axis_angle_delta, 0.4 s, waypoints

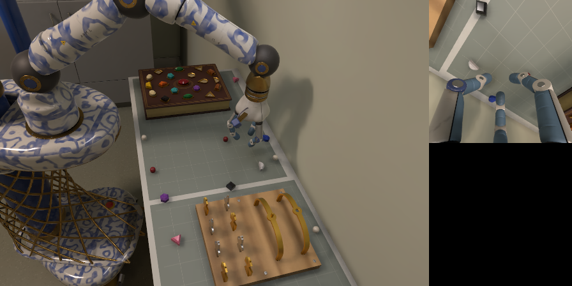R 631 3 80, -1 0 -100, -51 86 0, 36, tips 0 -26 147, 23 13 147, -22 13 146. Base. Camera 545 -653 711, -1 70 -72, 99 8 7

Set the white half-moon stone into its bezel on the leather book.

position: 5.5 -4.2 -3.1; rotation: 0.07 -1.00 0.00 1.0; gripper: 3.6; thumb: 0.0 0.0 0.0; index: 0.0 0.0 0.0; middle: 0.0 0.0 0.0
base: 0.0 0.0 0.0
